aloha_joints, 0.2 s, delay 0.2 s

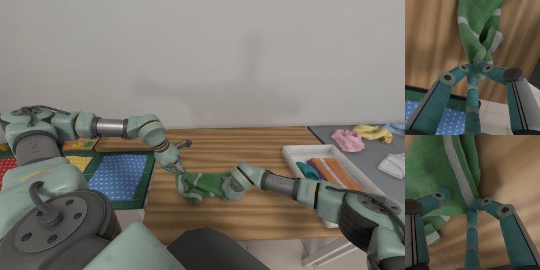R joints 76 -8 -110 78 -127 67 17, 444 182 798, 12 23 -96, -50 -83 -26, 28, tips 0 -46 147, 9 4 146, -9 5 146. L joints 82 89 -96 131 -122 74 -74, 349 379 924, 21 -18 -96, -13 -98 15, 2, tips 0 17 147, 5 0 148, -4 -2 149. Torso joints 394. Base. Head 37 39. Camera 93 56 1440, 62 47 -63, 61 -80 0
[1.428, 1.554, -1.683, 2.285, -2.122, 1.296, -1.292, 0.02, 0.000, 0.017, 0.147, 0.005, 0.000, 0.148, -0.004, -0.002, 0.149, 1.335, -0.143, -1.911, 1.369, -2.223, 1.171, 0.301, 0.20, 0.000, -0.046, 0.147, 0.009, 0.004, 0.146, -0.009, 0.005, 0.146, 0.394, 0.000, 0.000, 0.000, 0.650, 0.682]

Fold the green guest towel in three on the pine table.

[1.429, 1.554, -1.682, 2.284, -2.121, 1.296, -1.293, 0.13, 0.000, -0.001, 0.138, -0.022, 0.013, 0.128, 0.022, 0.013, 0.128, 1.338, -0.106, -1.922, 1.442, -2.255, 1.175, 0.347, 0.21, 0.000, -0.047, 0.147, 0.010, 0.006, 0.147, -0.010, 0.006, 0.147, 0.394, 0.000, 0.000, 0.000, 0.649, 0.682]
